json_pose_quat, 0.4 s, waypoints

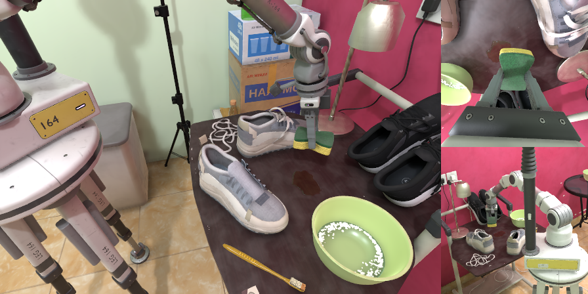R 522 467 128, 20 10 -97, -18 98 6, 45. Camera 603 -81 537, -44 62 -65, 84 54 -4
{"arm": {"position": [0.522, 0.467, 0.128], "rotation": [0.105, -0.086, 0.990, 0.042], "gripper": 0.045}}

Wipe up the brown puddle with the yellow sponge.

{"arm": {"position": [0.523, 0.466, 0.047], "rotation": [0.109, -0.078, 0.990, 0.040], "gripper": 0.043}}
